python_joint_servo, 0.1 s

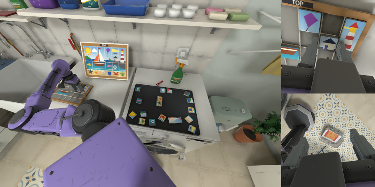R joints 151 -6 -92 82 77 -130 -37, 258 -561 464, 0 0 -100, 0 -100 0, 94. L joints 109 143 80 88 -69 -112 20, 42 732 33, 0 0 -100, 61 -79 0, 44. Torso joints 750. Base. Head 50 52. Camera 98 58 608, 39 47 -79, 77 -64 0
right.servo_j([2.630, -0.107, -1.602, 1.426, 1.344, -2.269, -0.654])
right.gripper.move(0.094)
left.servo_j([1.905, 2.499, 1.404, 1.535, -1.204, -1.949, 0.342])
left.gripper.move(0.044)
torso.move(0.750)
base.move(0.000, 0.000, 0.000)
head.move(0.877, 0.915)

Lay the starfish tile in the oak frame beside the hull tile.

left.servo_j([1.888, 2.500, 1.423, 1.544, -1.183, -1.964, 0.354])
head.move(0.875, 0.915)
